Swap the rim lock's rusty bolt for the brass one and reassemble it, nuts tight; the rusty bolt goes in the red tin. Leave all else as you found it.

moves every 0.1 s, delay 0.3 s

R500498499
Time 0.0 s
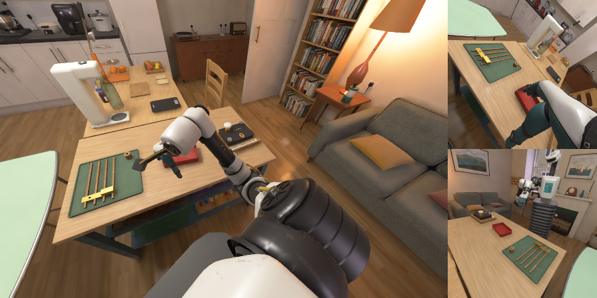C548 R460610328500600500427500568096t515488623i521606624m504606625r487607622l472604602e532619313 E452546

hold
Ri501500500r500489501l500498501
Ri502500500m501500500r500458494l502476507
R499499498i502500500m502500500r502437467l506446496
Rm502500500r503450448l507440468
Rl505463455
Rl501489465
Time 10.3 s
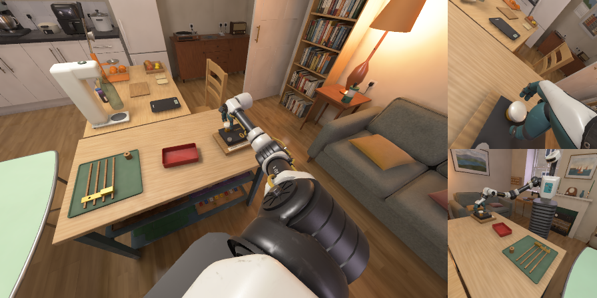C548 R516640427500600500457500590066t515506624i524587625m506587625r490540566l479539560e550599329 E452546

Rt500505500i500495500m500495500
hold
Rt500505500i500495500m500495500
Rt500504500i500495500m500495500
Rt500504500i500495500m500495500
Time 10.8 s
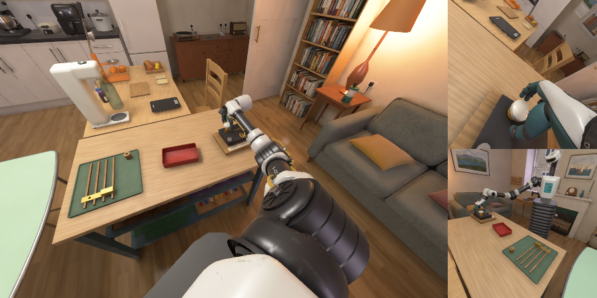C548 R516641427500600500457500590061t515509624i524585625m506585625r490540566l479539560e550600328 E452546

Rt500504500i500495500m500495500
Rt500504500i500495500m500495500
Rt500504500i500495500m500495500
Rt500504500i500495500m500495500
Rt499500500i500498500m500495500
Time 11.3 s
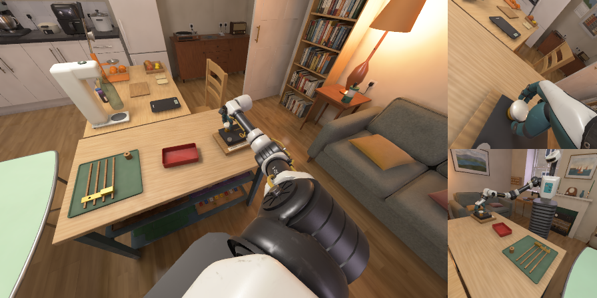C548 R516641427500600500457500590047t515515624i524577625m506577625r490540566l479539560e550600328 E452546

Rt500501500m500499500
Rt501512498i499495499m500496498r500501498l500500499
Rt502523495i499490498m500491497r500500497l500500497
Rt502526494i499488497m500489496r500500497
Rt501519496i499490498m500491497r500500497l501500497
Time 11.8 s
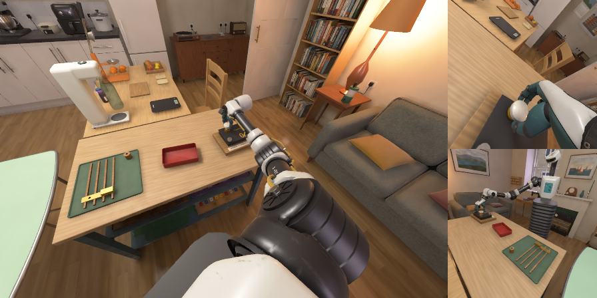C548 R516641427500600500457500590042t515516625i524573626m506572626r490540566l479539560e550600328 E452546

Rr500500497
Rr500500497l500500498
Rt502519496r500500497l500500498
hold
R500496499r500501497l500501498
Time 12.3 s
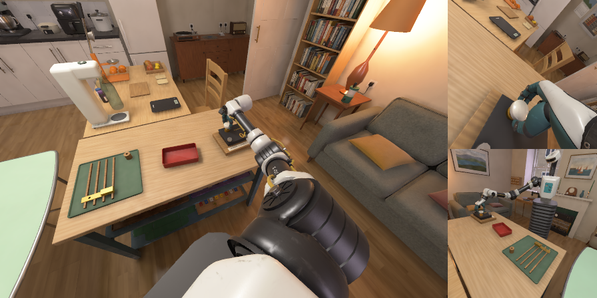C548 R516641427500600500457500590039t515519624i524573625m506572625r491540562l480539556e550600328 E452546

R500489499
R500479498
R500471498r499501499l500501498
R500468498
R500470498t502522495i498488498m500490497r499501499l500501499
R500475498t502525494i498487497m500489496r500501499
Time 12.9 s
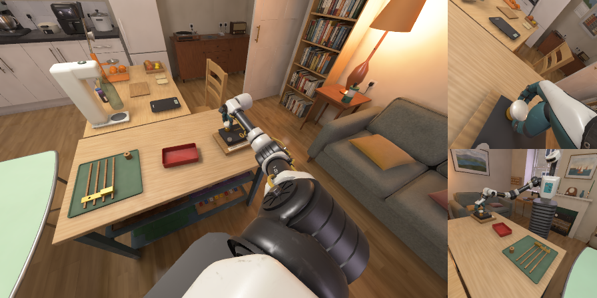C548 R516638427500600500457500590039t515519624i524573625m506572625r491541558l479540553e550599329 E452546

R500484498t503527493i498485497m500487496
Rr500501499
hold
hold
hold
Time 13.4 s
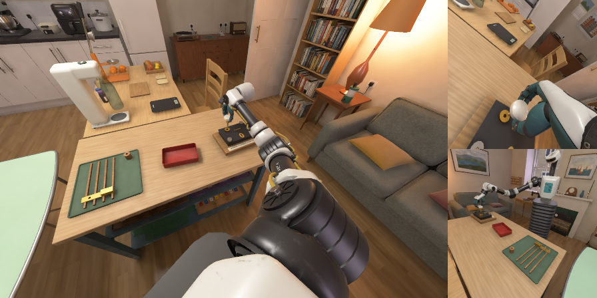C548 R516627427500600500457500590038t515519624i524573625m506572625r490542556l478541551e552595330 E452546

B501498504
B506492517
B512483535
B519474552
R499502504 B523469562
B525467566
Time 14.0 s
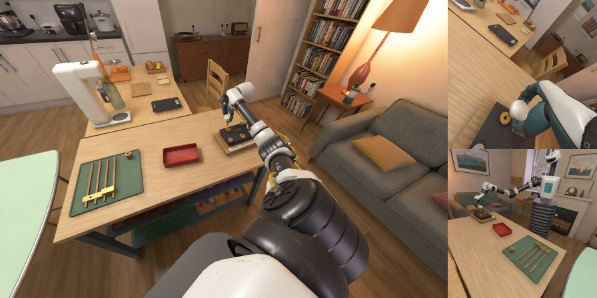C548 R516626427500600501457499590038t515519624i524572626m506571625r490543556l478541551e552595332 E452546

B524469565
R498495496500500499500 B521473557
B515480543
B508489524
hold
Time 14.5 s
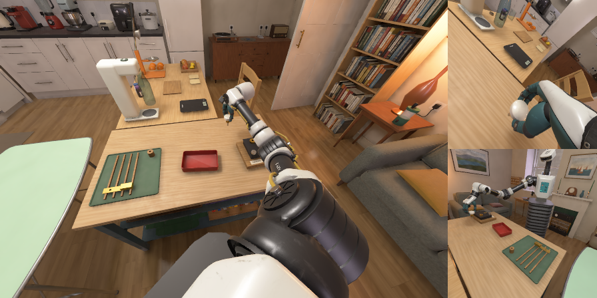C548 R516627427500600500457500590038t516519624i524573626m506571625r490543556l478541551e552595330 E452546

hold
hold
hold
hold
hold
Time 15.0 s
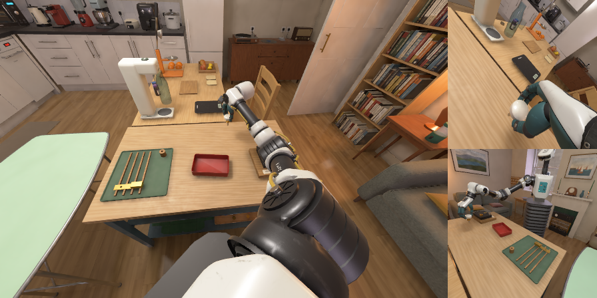C548 R516626426501600500457500590038t516519624i524573626m506571625r490543556l478541551e553595330 E452546

hold
Rt501527492i499486496m499488496
hold
hold
hold
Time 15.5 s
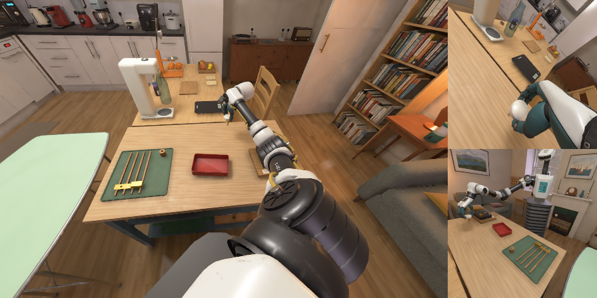C548 R516627427500600500457501590038t516519624i524573626m506571625r490543556l478541551e552595330 E452546

R494491496
R486484492
R470484485
R457491478500499500500
R446497474
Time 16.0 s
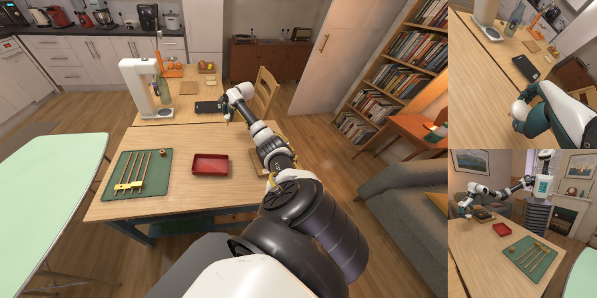C548 R516626427500600500458501591038t514519624i524572625m505571625r490543556l478541551e552595331 E452546

R444498474
R442498473
R442498472500499500500
R442497472t503527493
R443498473
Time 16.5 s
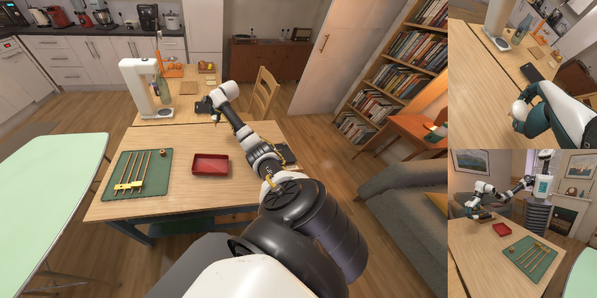C548 R495623418500600500457500590038t514519624i524572625m505571625r490543556l478541551e540602329 E452546

R442498473500499500500
R443498473
R442498473
R443498473500499500500
R442498472
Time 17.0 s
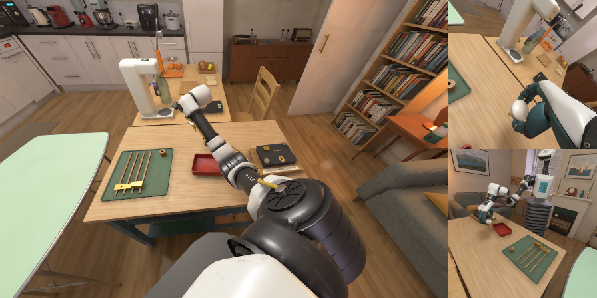C548 R468623406500600500456500590038t515519624i524572625m505571625r490543556l478541551e516608322 E452546

R444499473501499500500
R447505474
R453512478
R465521483500499501500
R478527488
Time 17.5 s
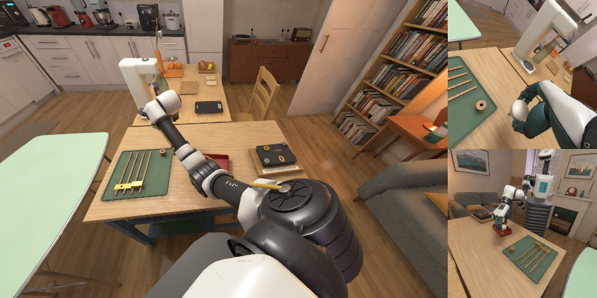C548 R443623395501600500455501589038t515519624i524572625m505571625r490543556l478541551e493606312 E452546

R490528493
R496523497
R499513498
hold
hold
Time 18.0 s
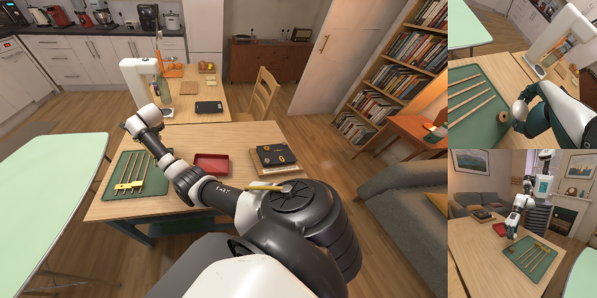C548 R425634387500600500453500588038t515519624i524572625m505571625r490543556l478541551e485605305 E452546

R500497499
hold
hold
hold
R501501500
R502505501
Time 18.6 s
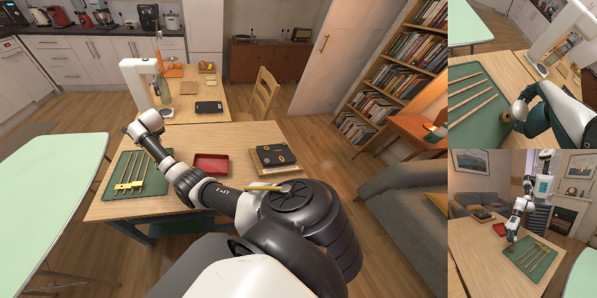C548 R424638387500600500453500589038t515519624i524572625m505571625r490543556l478541551e485606304 E452546

R503508501
R503507501
R503504500
hold
R500498499501500501500
hold
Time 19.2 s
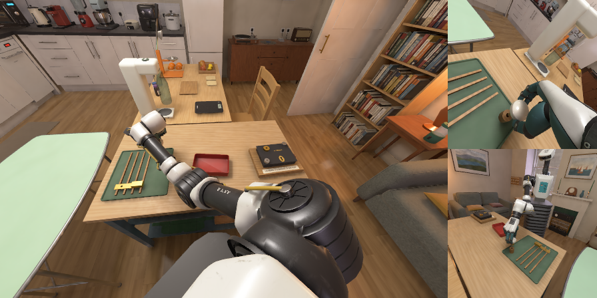C548 R425641388500600500453500589038t515519624i524572625m505571625r490543556l478541551e486607304 E452546

R500498498
Rt504527493i497485496m501488496
hold
hold
R500498498499500500500
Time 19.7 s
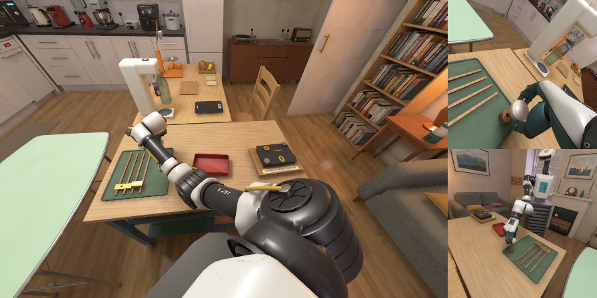C548 R426641388499600501453499589038t515519624i524572625m505571625r490543556l478541551e486607304 E452546

R500499498
R500501498
R500503498
R501505498
R500505499
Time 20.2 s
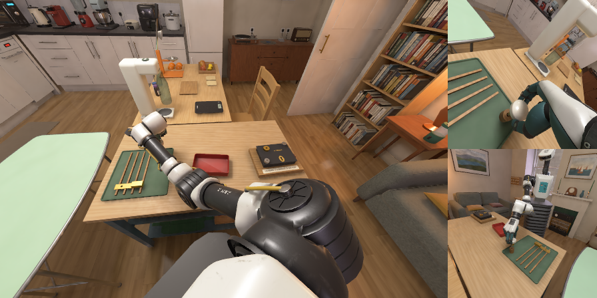C548 R426642388499600500453500589038t516519624i523573625m506571625r490543556l478541551e486607304 E452546

hold
R500500499t501527493i499485496
hold
hold
R500503498
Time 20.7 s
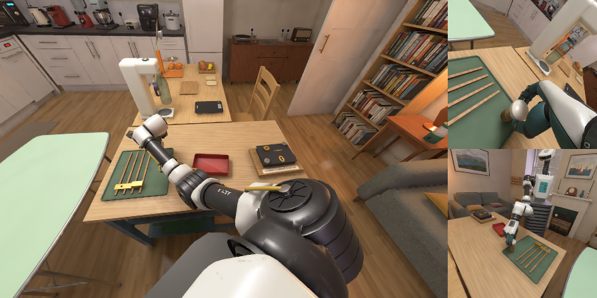C548 R426645388499600500453500589038t516519624i523573625m506571625r490543556l478541551e487608304 E452546

R501509498
R501513498
R501512499
R500507499
hold
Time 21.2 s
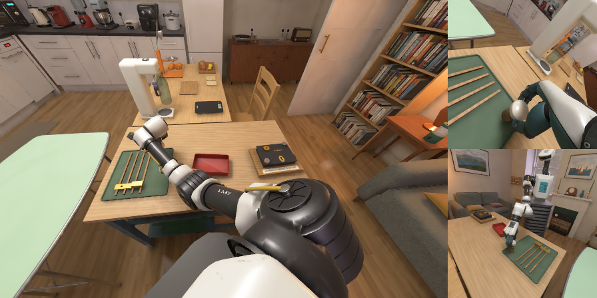C548 R426647388499600500453500589038t515519624i524572625m507571625r490543556l478541551e487608304 E452546

R500498498
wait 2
Rt501514498i499493499m500494499
Rt500499500i500499500m500499500
Rt500498500i500502500m500502500
Rt500496500i500504500m500504500
Rt500491500i500510500m500511500r500499502l500499502
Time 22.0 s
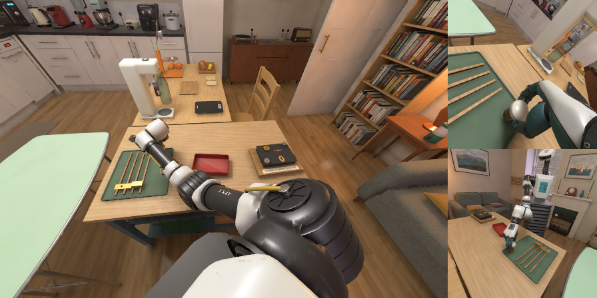C548 R426650388499600500454500589038t515519624i524572625m507571625r490543556l478541551e487608304 E452546

Rt500490500i500513500m500515500r500497503l501497503
Rt500493500i500509500m500510500r500498506l500498505
Rm500504500r500499504l500499503
Ri499500500l500500502
Rt500501500r500500502l501500502
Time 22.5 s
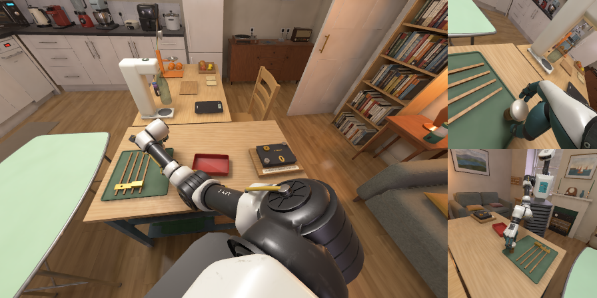C548 R426650387499600500453500589062t515508624i524585625m507585626r490540559l479539553e487609304 E452546

Rt500501500r500500502
Rr500500502l501500502
Rr500500502l500500502
Rr500500502
Rr500500502
R500497499
R500490499
R500482499
R500475499
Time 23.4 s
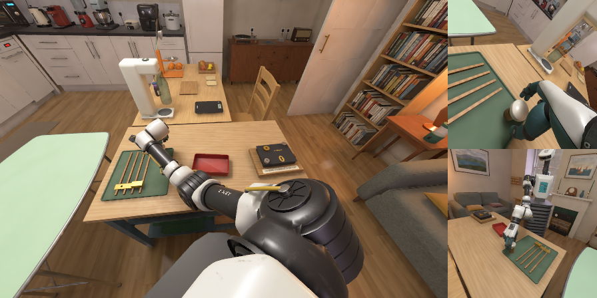C548 R426650387499600500453500589065t515507624i523586625m507587626r490540566l478539559e487608304 E452546

R500473498
R500475498
R500479498
R500488499
R500493499
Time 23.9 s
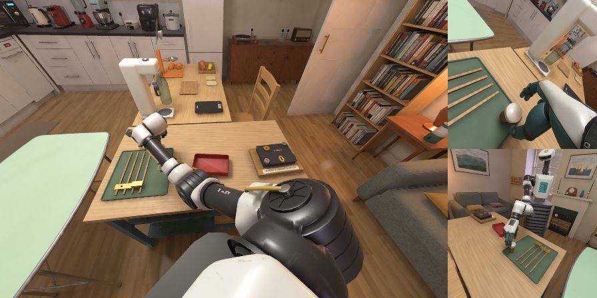C548 R426643388499600500454500589065t515507624i523586625m507587626r490540566l478539559e487608304 E452546

hold
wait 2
B499498499
B494493497
B487485494
B480477491
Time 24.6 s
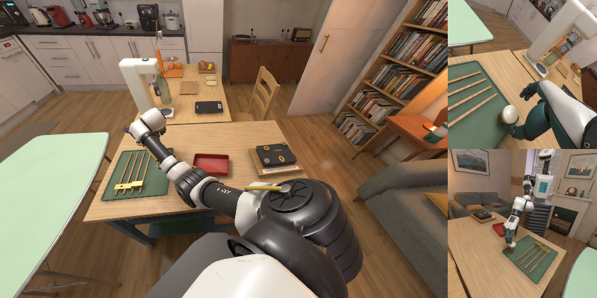C548 R426638388499600500453500589065t515507624i523586625m507587626r490540566l478539559e486606305 E452546

B475471489
B471467487
B469465486
B469464486
B471467487
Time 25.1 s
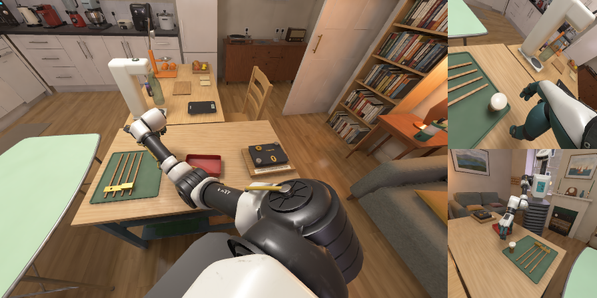C548 R427638387499600500454500589065t515507624i523586625m507587626r490540566l478539559e490607305 E452546

B475471488
B480476490
B485483493
B492491497
B496495498
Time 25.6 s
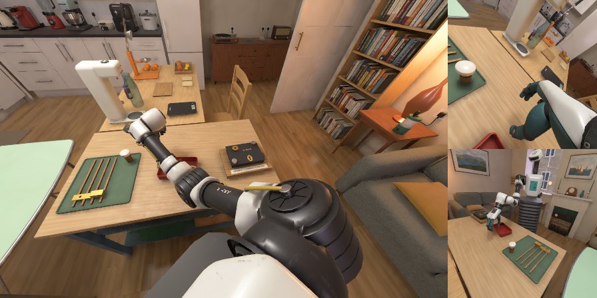C548 R425638387499600500454500589065t515507624i523586625m507587626r490540566l478539559e487606305 E452546

B495492497
B490483494
B486475492
B481467489
B478462487
